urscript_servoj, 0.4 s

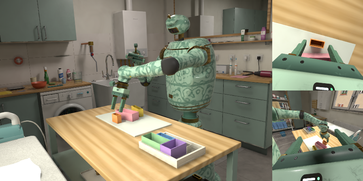R joints 31 34 -5 142 -111 71 -46, 374 -85 350, 30 95 -7, 92 -27 30, 110. L joints 91 34 -96 92 -144 94 56, 577 190 88, 33 12 -94, 36 -93 0, 74. Torso joints 338. Base. Camera 796 1390 425, -27 -94 -19, -96 28 -5
servoj([0.5490, 0.5989, -0.0877, 2.4771, -1.9342, 1.2349, -0.8054]) # right
rq_move(0) # right
servoj([1.5948, 0.5917, -1.6709, 1.6067, -2.5057, 1.6343, 0.9715]) # left
rq_move(84) # left
set_torso([0.338])
set_base([0.000, 0.000, 0.0000])

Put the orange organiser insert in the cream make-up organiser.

servoj([1.5855, 0.5921, -1.6708, 1.6011, -2.5089, 1.6241, 0.9731]) # left
set_base([0.000, 0.000, 0.0001])
